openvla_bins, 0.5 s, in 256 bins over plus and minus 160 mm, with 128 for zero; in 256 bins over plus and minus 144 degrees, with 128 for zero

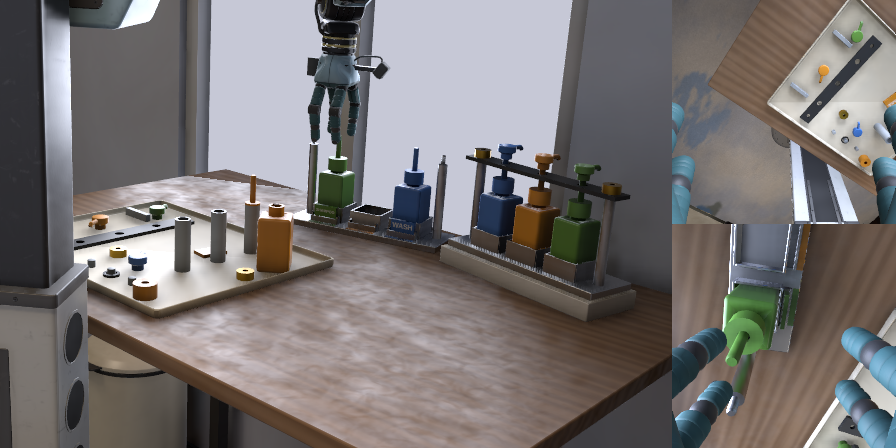R -4 -162 1645, -6 96 28, -33 24 -91, 66, tips 19 -41 131, 19 41 131, -19 41 131, -19 -42 131. L -473 -443 1531, -6 96 27, 99 8 -7, 112, tips 19 66 131, 19 -66 131, -19 -66 131, -19 66 131. Base. Camera 478, 6 -96 -28

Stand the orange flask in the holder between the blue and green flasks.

96 156 32 129 122 126 151 128 128 128 128 128 128 128 128 128 128 128 128 128 128 128 128 128 128 255 128 128 128 128 128 128 128 128 128 128 128 128 128 128 128
